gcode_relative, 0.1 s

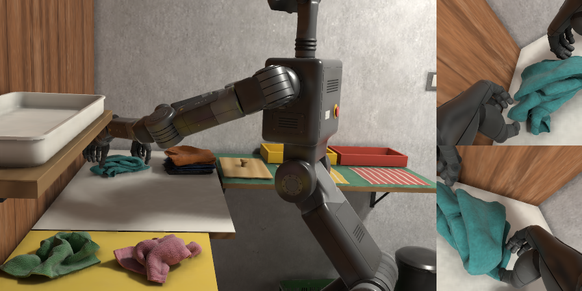R 671 -86 831, 0 0 -100, 99 -11 0, 38, tips 15 21 124, 21 73 125, 4 73 125, -13 74 122, -27 76 109. L 722 109 854, 22 -13 -97, -84 48 -26, 36, tips 15 -21 124, 21 -73 125, 4 -73 125, -12 -73 122, -28 -75 109. Base. Camera -407 1384 1283, 44 -88 -20, -89 -46 5

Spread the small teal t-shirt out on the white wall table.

T1 G91 G1 X0.2 Y-0.1 Z-4.1
T2 G91 G1 X0.5 Y-0.4 Z-6.7
